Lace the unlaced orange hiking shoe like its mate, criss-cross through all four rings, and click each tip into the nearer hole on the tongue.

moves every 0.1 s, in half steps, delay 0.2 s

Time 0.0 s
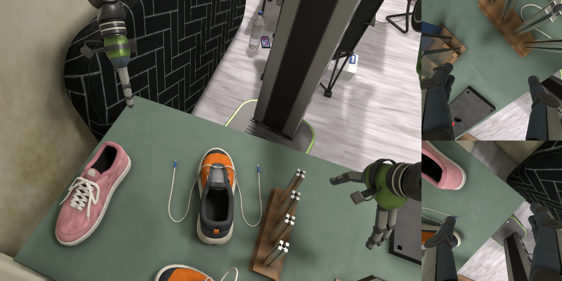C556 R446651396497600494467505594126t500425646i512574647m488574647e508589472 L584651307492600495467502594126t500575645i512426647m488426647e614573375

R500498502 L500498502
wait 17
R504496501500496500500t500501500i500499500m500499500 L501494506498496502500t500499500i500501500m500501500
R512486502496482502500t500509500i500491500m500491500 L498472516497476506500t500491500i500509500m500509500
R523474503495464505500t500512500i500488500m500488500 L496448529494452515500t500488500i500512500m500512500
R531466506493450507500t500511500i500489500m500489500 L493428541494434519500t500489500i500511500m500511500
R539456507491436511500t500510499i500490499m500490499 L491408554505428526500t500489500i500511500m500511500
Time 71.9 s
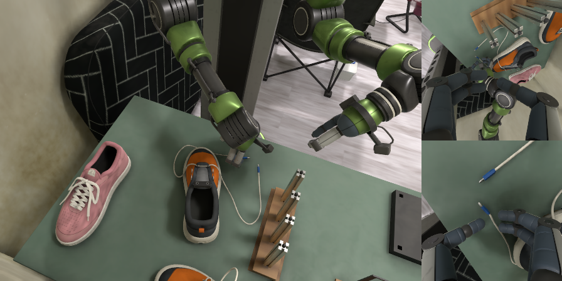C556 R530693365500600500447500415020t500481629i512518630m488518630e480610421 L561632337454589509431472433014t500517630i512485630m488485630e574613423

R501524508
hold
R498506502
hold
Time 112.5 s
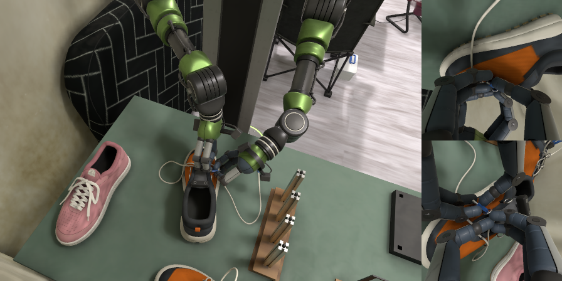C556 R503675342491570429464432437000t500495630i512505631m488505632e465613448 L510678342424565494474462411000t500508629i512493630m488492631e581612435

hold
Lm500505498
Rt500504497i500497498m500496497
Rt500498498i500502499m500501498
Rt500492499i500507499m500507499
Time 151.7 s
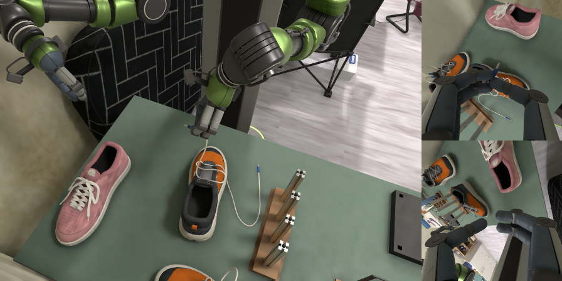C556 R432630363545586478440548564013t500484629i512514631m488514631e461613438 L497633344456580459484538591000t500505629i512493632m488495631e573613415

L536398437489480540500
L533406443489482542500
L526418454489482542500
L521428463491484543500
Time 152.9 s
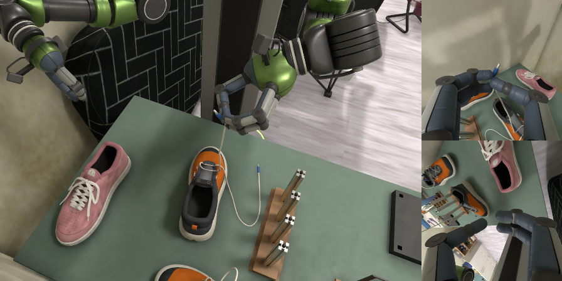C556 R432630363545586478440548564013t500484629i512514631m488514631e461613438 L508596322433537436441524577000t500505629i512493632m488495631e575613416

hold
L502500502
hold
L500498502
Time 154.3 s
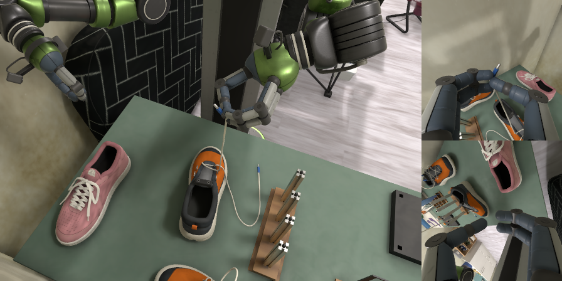C556 R432630363545586478440548564013t500484629i512514631m488514631e461613438 L508592322433537436440524577000t500505629i512493632m488495631e574613415

R536520485506500497500t500503500i500497500m500497500 L566598524495484462500
R571538471514500496500t500501500i500499500m500499500 L570606525495484458500
R598554459520500495500t500503499i500498499m500498499 L570608525496484456500
R607560454522500495500t500500501i500499500m500499500 L568610524496484456500
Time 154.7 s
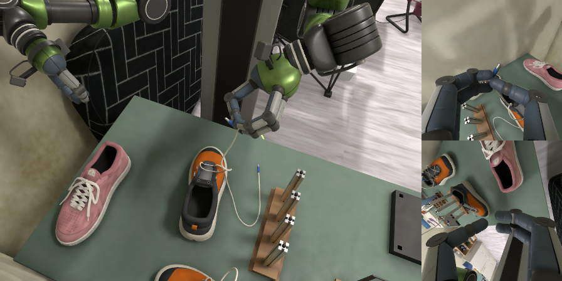C556 R435632362546586480440547565009t500486629i512513630m488513630e462613438 L516604324443545431440535572000t500505629i512493632m488496631e576613422

R609562454522500495500t500502499i500498499m500498499 L558608527498486456500
R609562454522500495500t500500501i500500501m500500501 L543608533500486456500
R609562454520502495500t500502499i500498500m500498500 L522606544502486455500
R609560454520502495500t500501500i500500501m500500501 L505606552502486455500
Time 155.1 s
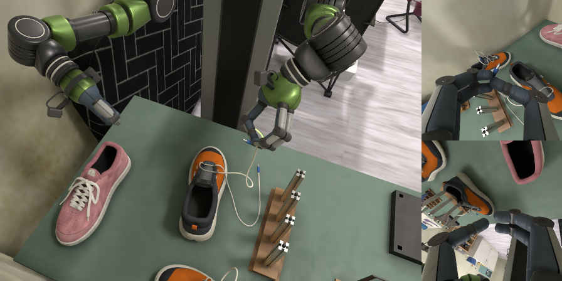C556 R452642354549587492441539571007t500487629i512511630m488511630e465613440 L527623327462556426445551566000t500505629i512493632m488496631e580612434

R609560454520502495500t500503499i500498499m500498499 L486606560502488455500
R609560454520500497500t500500501i500500501m500500501 L468604563504488455500
R609562452522500497500 L451598557507490457500
R605558454520500497500 L437592546509490457500
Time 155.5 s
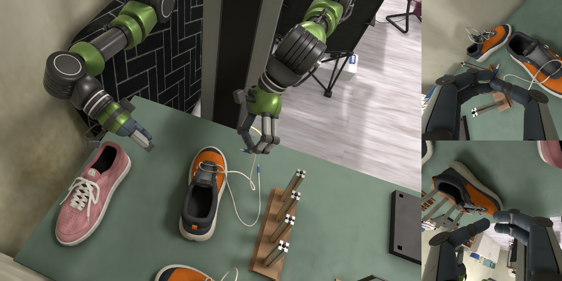C556 R471653346551586503442532575004t500489628i512510630m488510630e465613438 L528642336484564425455564563000t500505629i512493632m488496631e587610440

R575540468514502498500 L416582525509490457500
R538520485 L404568506509490459500
R512506496i500500499 L425542497508492471500
L458518499
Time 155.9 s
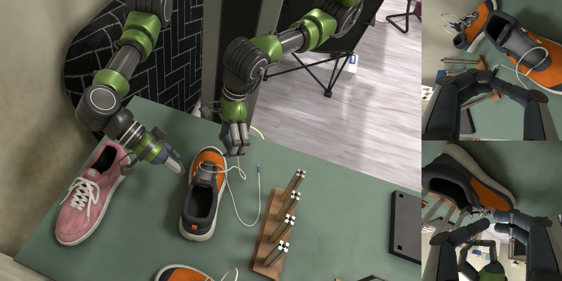C556 R487662339552585513442523578005t500488629i512511631m488511631e465612431 L517658343506568427469571563000t500505629i512493632m488496631e587612429

hold
hold
L504498501500502502500
hold
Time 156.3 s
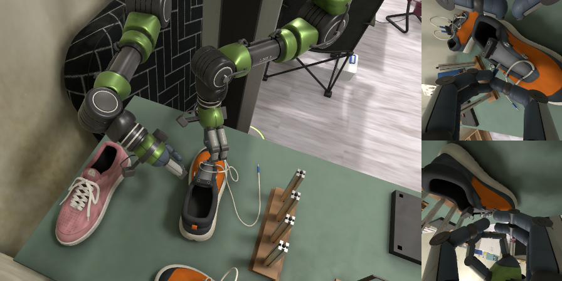C556 R487662339552585512443524579005t500488629i512511630m488511631e465612430 L509662342516569429475572565000t500505629i512493632m488496631e576613420

hold
hold
hold
R502504502500498500500 L494510497
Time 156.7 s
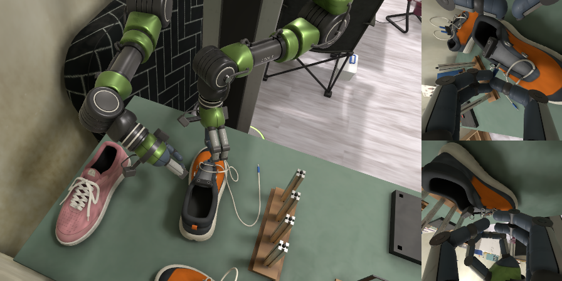C556 R487662339552585512443524579005t500488629i512511630m488511631e465612430 L510662342515569429474572565000t500505629i512493632m488496631e577613420

R506508501 L487522492500500502500
R506508501500498498500 L480530486
L480528482
L481522480500500502500
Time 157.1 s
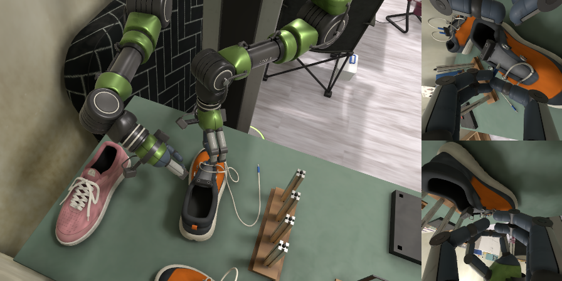C556 R487663339552585513442524578005t500488629i512511630m488511631e465612430 L509663341514569429474572565000t500505629i512493632m488496631e576613419

L488514481
L492508487
hold
L500500500
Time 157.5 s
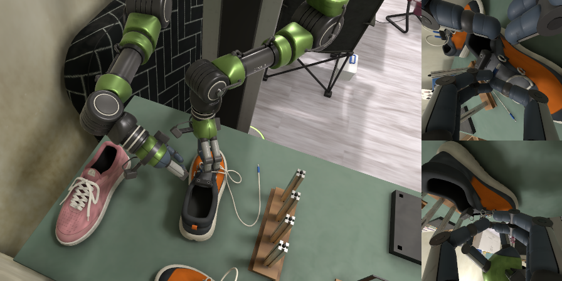C556 R488663338553584513442524578005t500488629i512511630m488511631e465612430 L505668338514570430474571565000t500505629i512493632m488496631e572613416

hold
hold
L496502501501500506500
L492504501504500512500
L490506501504500518500
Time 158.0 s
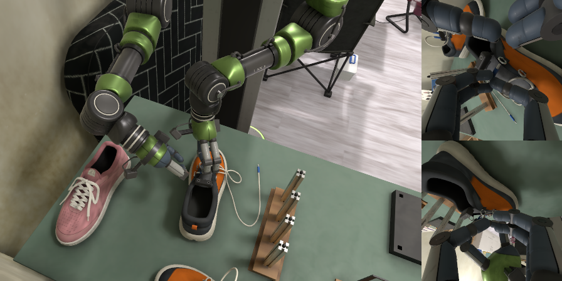C556 R488663339553584513442524578005t500488629i512511630m488511631e465612430 L505668337514570430473571565000t500505629i512493632m488496631e572613416

L490508501505500524500
L490508501504500528500
L488506502504500528500
L486504500501500524500
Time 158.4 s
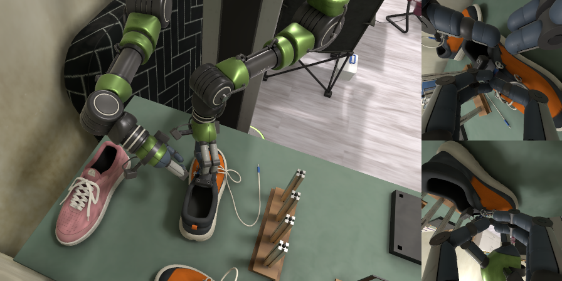C556 R488663339553584513442524578005t500488629i512511630m488511631e465612430 L503670337506573432466566567000t500505629i512493632m488496631e573613417

L486502500500500518500
L490502501
hold
hold
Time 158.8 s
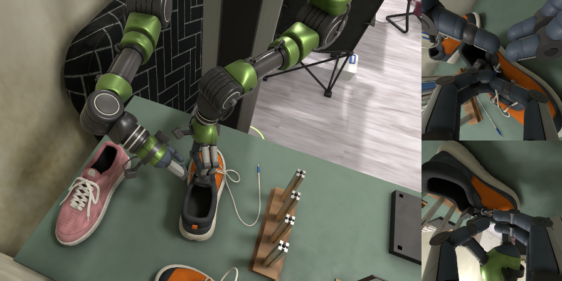C556 R488663339553584513442524578005t500488629i512511630m488511631e465612430 L500670337496573432457560568000t500505629i512493632m488496631e575613419

hold
L500500502501506504500
L500500500501512510500
L500502498500516512500
L500500498500516514500
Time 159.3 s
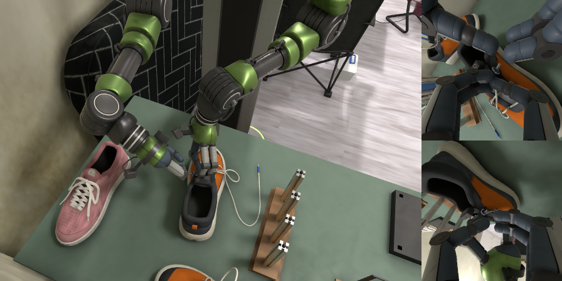C556 R488663339553584513442524578005t500488629i512511630m488511631e465612430 L500671337495574432457560568000t500505629i512493632m488496631e575613419

L500500500
hold
hold
hold
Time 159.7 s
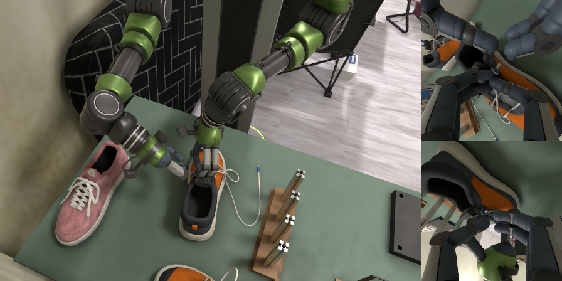C556 R488663339553584513442524578005t500488629i512511630m488511631e465612430 L499671336485573433459557572000t500505629i512493632m488496631e577613421

R504510498500502502500
R507518495501504504500
R511526493501506506500
R513528492499508506500
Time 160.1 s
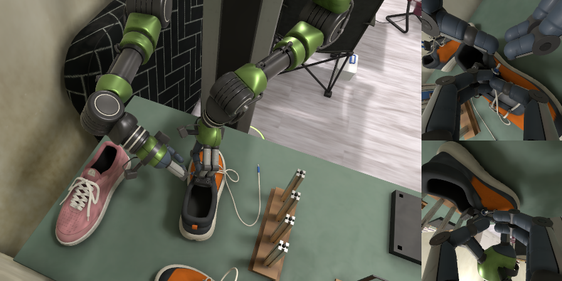C556 R488664338552584513443524578005t500488629i512511630m488511631e465612430 L499671336483573434459556572000t500505629i512493632m488496631e577613421

R513526492499508506500
R514522496499506506500
R514518498501504504500
R514512500
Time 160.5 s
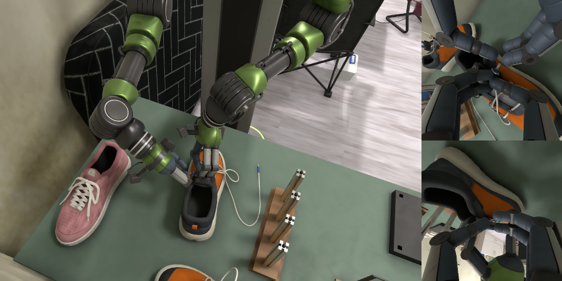C556 R490669337550586511445522581005t500488629i512511630m488511631e465612430 L499671336483573434459556572000t500505629i512493632m488496631e577613421

R514508500
R514506502
hold
hold
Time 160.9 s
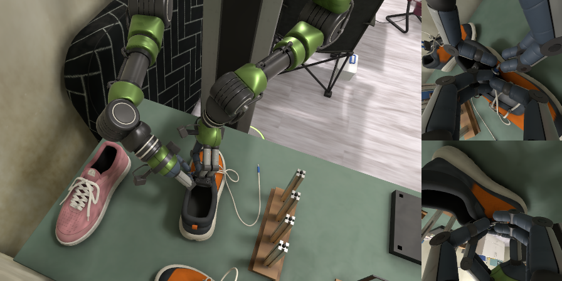C556 R492671336549587510446521582005t500488629i512511630m488511631e466612430 L499671336483573434459556572000t500505629i512493632m488496631e577613421

hold
Rt500502500i500498500m500497499 Lt500498499i500504498m500502499
Rt500505500i500495500m500494499 Lm500501499
hold
Rt500504500i500495500m500495500
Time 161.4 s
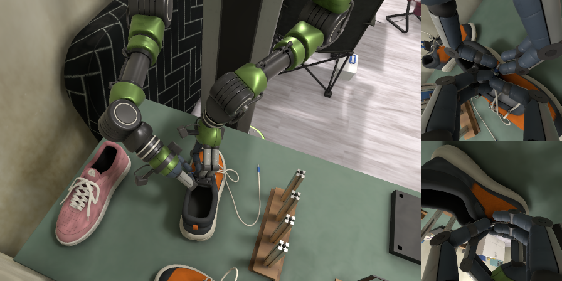C556 R493672336549587510446521582003t500490629i512510630m488510631e466612430 L499671336483573434459556572000t500505629i512493632m488496631e578613421

R502500502t500500499i500501500m500500499
Rt500502498i500500499m500498498
Ri500500499
hold
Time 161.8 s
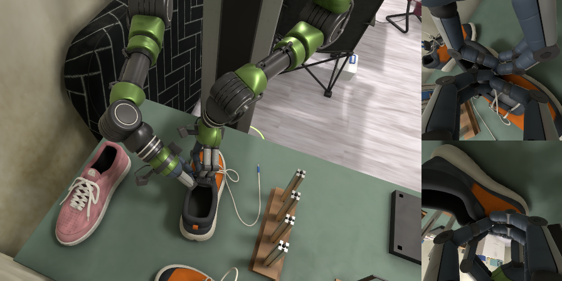C556 R493672336549587510446521582000t500492629i512506630m488507631e466612430 L499671336483573434459556572000t500505629i512493632m488495631e578613421

Rt500501500m500498500
hold
hold
Rm500498499 Lt500499499i500503498
Lt500502499i500499498m500498499
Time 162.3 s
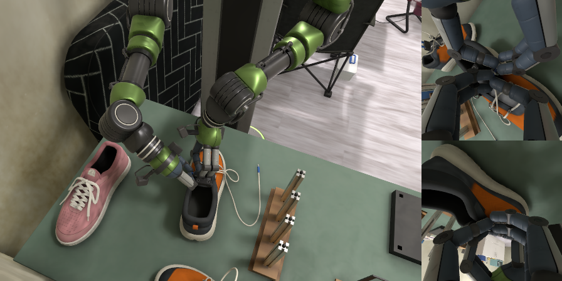C556 R493672336549587510446521582000t500493628i512506629m488507630e466612430 L499671336483573434459556572000t500505629i512493632m488495631e578613421

Lt500507501i500495499m500493500
Lt500509501i500493499m500491500
Lt500509501i500493500
Lt500507500i500496500m500495500
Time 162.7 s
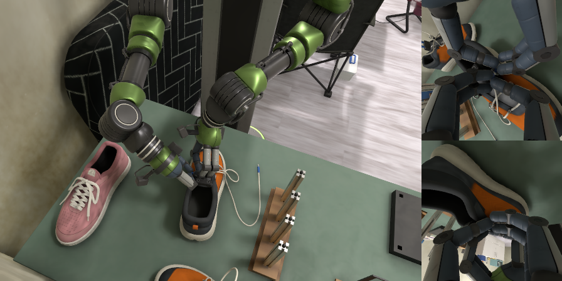C556 R493672336549587510446521582000t500493629i512506629m488507631e466612430 L499671336483573434459556572000t500507629i512492631m488494630e578613421

Lt500506500
Lt500505501
hold
Lt500504502
hold
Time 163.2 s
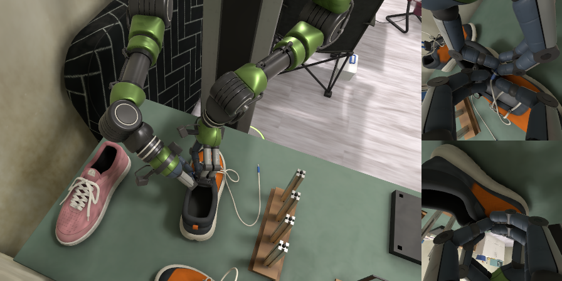C556 R493672336549587510446521582000t500493629i512506629m488507631e466612430 L499671336483573434459556572012t500515628i512486631m488486631e577613421

Lt500504503
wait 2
R498498502
R494498503m500497498 Lt500503503
R490498501
R488498502
R490498501m500498499
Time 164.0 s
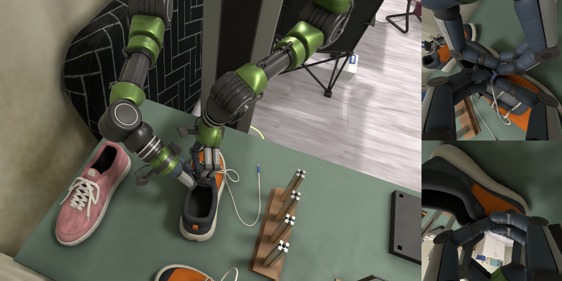C556 R493672336549587510446521582000t500493629i512506629m488507631e466612430 L499671336483573434459556572013t500516629i512486631m488486631e577613421

hold
hold
R498500502
hold
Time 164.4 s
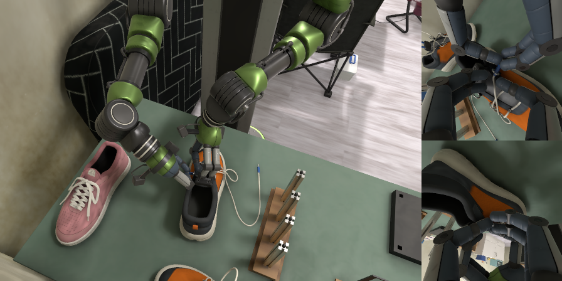C556 R491672336549587510446521582000t500493629i512506629m488507630e466612430 L499670336483573434459556572012t500515630i512486631m488486631e577613421

hold
R498498500 Lt500504501
R494498499
R492498497
R492498497
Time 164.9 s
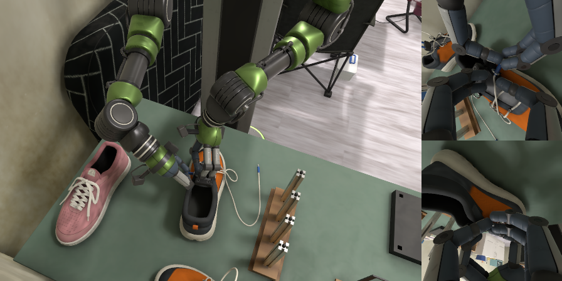C556 R491672336549587510446521582000t500493629i512506629m488507630e466612429 L499670336483573434459556572012t500515630i512486631m488486631e577613421

R492498497 Lt500503502
R492496497
hold
R496498501
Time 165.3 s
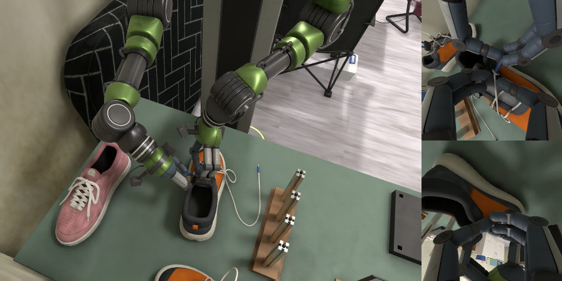C556 R489672336549587510446521582000t500493629i512506629m488507630e465612429 L499670336483573434459556572013t500516629i512486631m488486631e577613421

hold
hold
hold
R496498499
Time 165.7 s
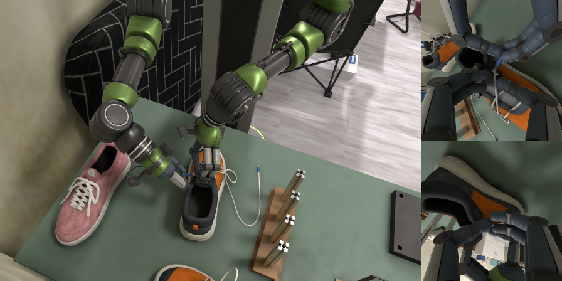C556 R489671335549587510446521582000t500493629i512506629m488507630e465612428 L499670336483573434459556572012t500515629i512486631m488486631e577613421

R492498497
R487496496
R487496496
R490496497
hold
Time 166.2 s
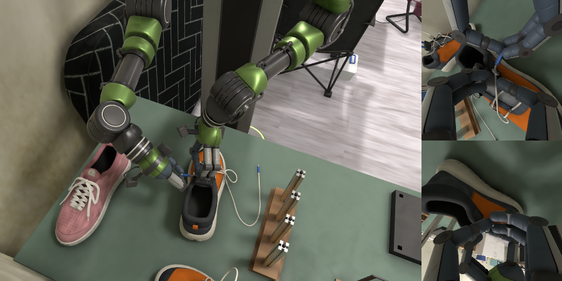C556 R487671335549587510446521582000t500493629i512506629m488507630e465612428 L499670336483573434459556572012t500515629i512486631m488486631e577613421

hold
hold
R494498497
R487496494 L502502502
R483494492496498497500 L505492507
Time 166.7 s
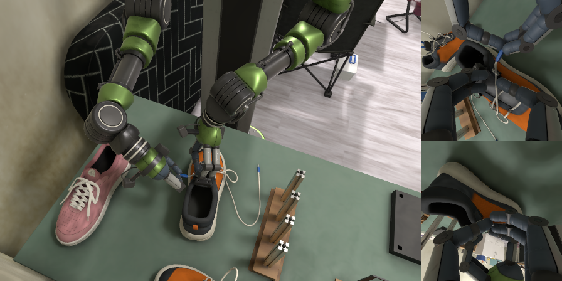C556 R486671334549587510446521582000t500493629i512506629m488507630e465612427 L499670336483573434459556572012t500515629i512486631m488486631e577613421

R481490492489496493500 L509480511t500503502
R481482496476490487500 L518464516503498508500
R482476500461486481500 L526450517508496517500t500499499
R482472502451482478500 L537440519516494528500t500497498
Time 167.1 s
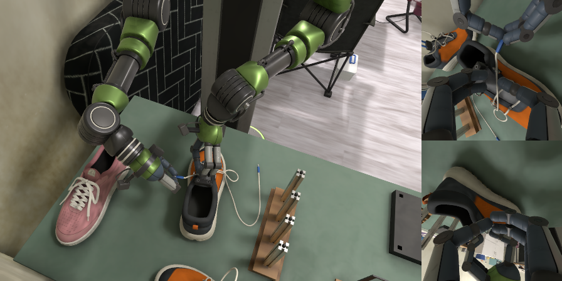C556 R483670333551586508445525580000t500493629i512506629m488507630e464612426 L500669337483573434459556572015t500518631i512486631m488486631e578613422

R482470502447480479500 L538434517520494534500
R482470500445482479500 L532436514525492537500
R482470500443482481500m500497499 L517438508527492537500
R482470500443484483500t500502499i500499500 L494444501527492537500
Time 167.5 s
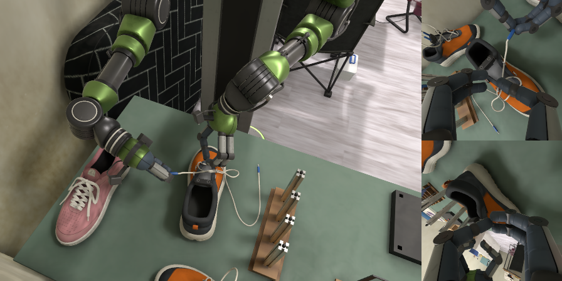C556 R480665332561579490442552563000t500493629i512506629m488507630e463612429 L506659340473576440449541575013t500516630i512486631m488486631e582613427

R484470500442486485500m500497498 L471448496529492537500
R484472502442488487500t500503499m500496498 L451454492531490534500
R484472502440490489500 L440462489532490532500
R484470502440490491500i500499499 L438474490532490532500
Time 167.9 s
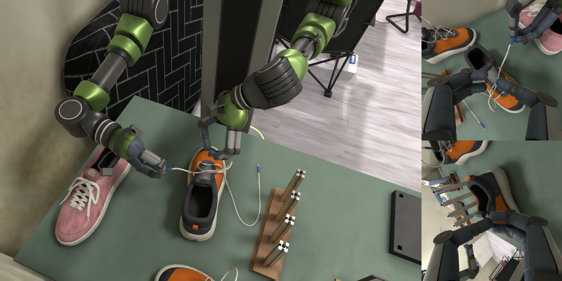C556 R477660332570566472444575536000t500493629i512505629m488506630e462612430 L504649341459577452439516577012t500515629i512486631m488486631e581613429

R484472500443492493500 L442488489532492532500
R488480502459494495500 L446500491534492532500
R494488501477498497500t500502499i500499500 L450510490536492530500
Rt500501500i500500501m500497499 L453516492538492527500
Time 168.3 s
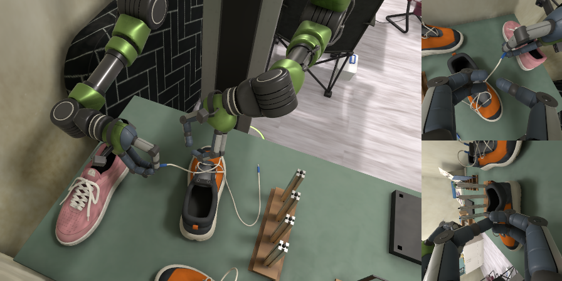C556 R474655331574550455446584505000t500494629i512505629m488506630e461612430 L493646339447577464434489574012t500515629i512486631m488486631e577613421

R502498502 L457518493536492526500
L469512496524494517500
hold
L496500502504500503500
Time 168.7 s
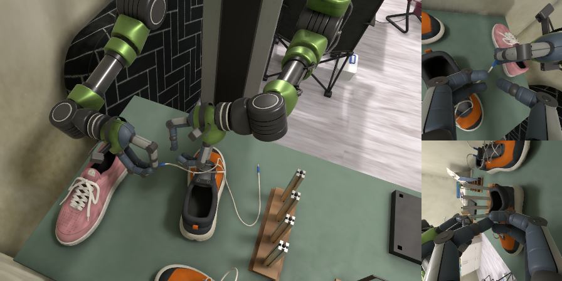C556 R474654331575546452447585500000t500493630i512505630m488506631e460612429 L484648338436574478434463566012t500515629i512486631m488486631e573613415

hold
L502500502
hold
hold
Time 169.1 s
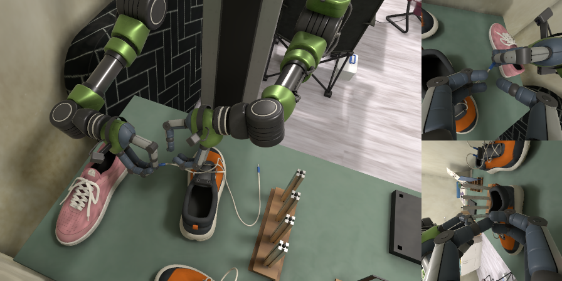C556 R474654331575546453447585500000t500493630i512505630m488506631e460612429 L483649338435573480435459564012t500515629i512486631m488486631e572613413

L496510497498506502500t500501500i500499500m500499500
L489518493497512506500
L485524492497516508500
L485522492499514508500i500499500
L487518494499510504500
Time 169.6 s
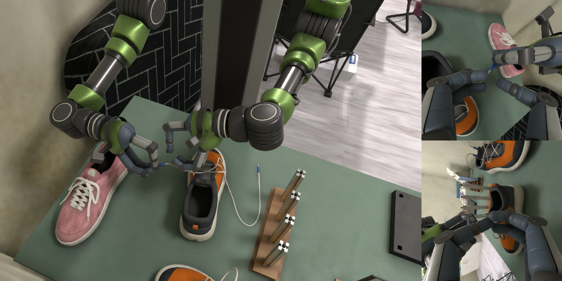C556 R474654331575546453447585500000t500493630i512505630m488506631e460612429 L482650337433572482437459566013t500516629i512485631m488485631e571613411

L490514497
L490512499
L490510501
L492506499
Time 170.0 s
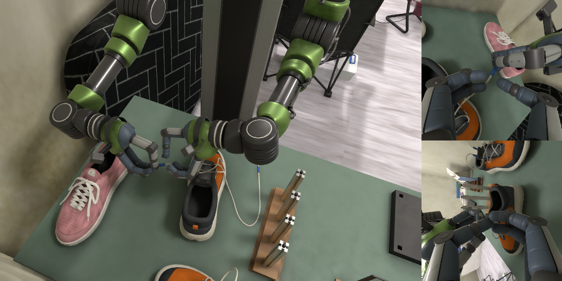C556 R474654331575546453447585500000t500493630i512505630m488506631e460612429 L480654335430570486443457571014t500516629i512485631m488485631e569612407

L496502501
hold
hold
hold
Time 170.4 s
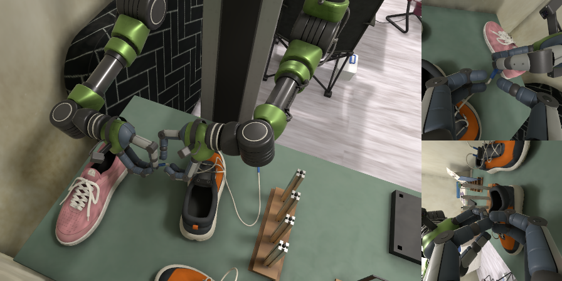C556 R474654331575546453447585500000t500493630i512505630m488506631e460612429 L478655335430570486444457571014t500516629i512484631m488485631e568612406

L500502502499498508500
L498504502498496516500
hold
L500502502497498508500
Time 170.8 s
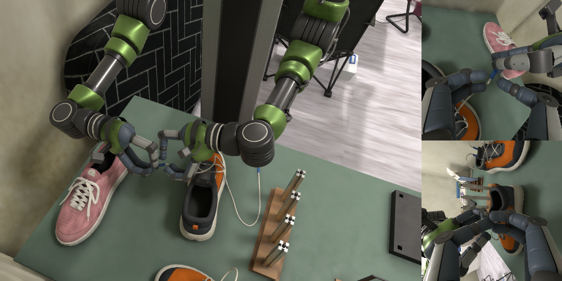C556 R474654331575546453447585500000t500493630i512505630m488506631e460612429 L478655335428568485444456570014t500516629i512484631m488485631e568612406

hold
hold
hold
Lt500498500i500503500m500503500
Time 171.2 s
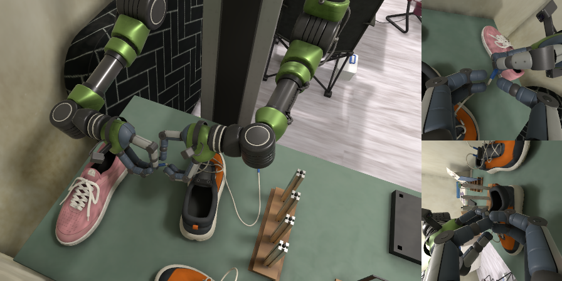C556 R474654331575546453447585500000t500493630i512505630m488506631e460612429 L478656335425564484446454570014t500516629i512484631m488485631e569612407

Lt500495500i500505500m500505500
Li500505500
Lt500495500i500505500m500505500
Lt500495500i500505500m500505500
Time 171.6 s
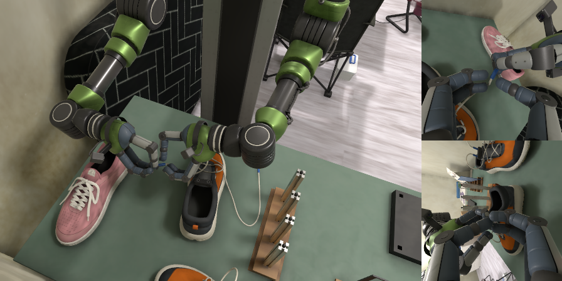C556 R474654331575546453447585500000t500493630i512505630m488506631e460612429 L478656335425564484446454570009t500514629i512487631m488488631e569612407

Lt500495500i500505500m500505500
Lt500495500i500505500m500505500
Lt500500499i500500499m500505500
Lt500501500i500500499m500505500
